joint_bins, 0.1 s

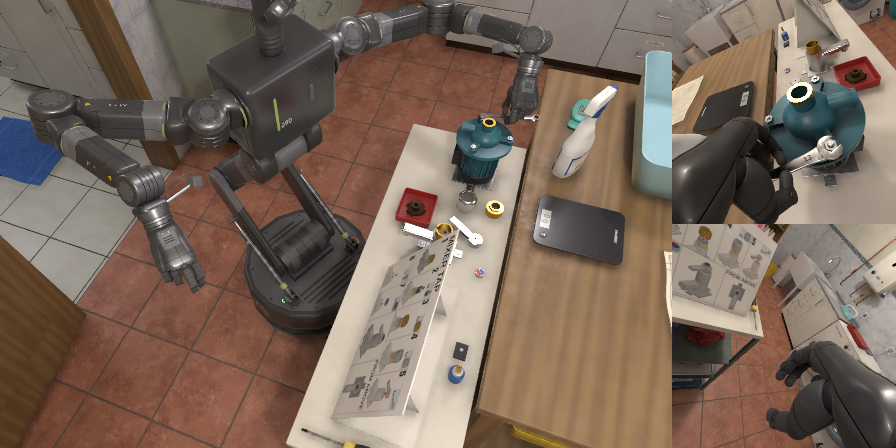R joints 73 131 -65 139 82 -48 28, 261 -470 1047, 11 -11 -99, 98 -16 12, 35, tips 15 22 125, 24 72 126, 6 72 125, -10 40 66, -21 39 60. L joints 46 78 -35 78 112 -82 -46, 414 484 955, -18 -10 -98, -71 70 6, 2, tips 18 -33 107, 18 -56 109, 7 -45 63, -10 -43 56, -22 -42 51. Torso joints 284. Base. Camera 876 -569 1976, -44 37 -82, 69 72 -4

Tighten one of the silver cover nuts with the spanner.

128 128 128 128 128 128 128 95 128 128 128 128 128 128 128 128 128 128 128 128 128 128 128 131 125 128 125 126 123 124 0 128 128 128 128 128 128 128 128 128 128 128 128 128 128 128 128 128 128 128
